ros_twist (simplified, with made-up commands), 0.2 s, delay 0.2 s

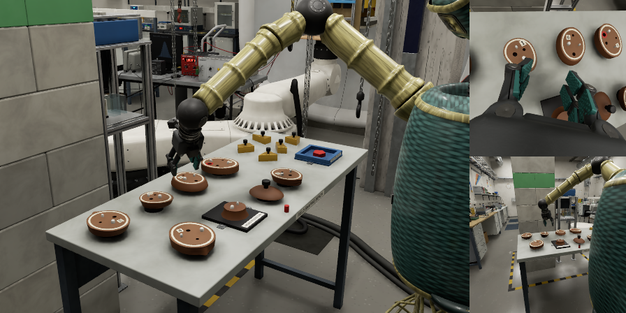R 828 -64 170, 35 -42 -84, -66 -75 10, 63. Base. Camera 228 1158 686, 31 -89 -34, -94 -33 1

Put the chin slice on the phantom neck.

twist: {linear: {x: 0.146, y: -0.006, z: -0.076}, angular: {x: 0.22, y: -0.07, z: -1.24}}
gripper: {position: 0.063}
cmd_vel: {linear: {x: 0.000, y: 0.000}, angular: {z: 0.00}}
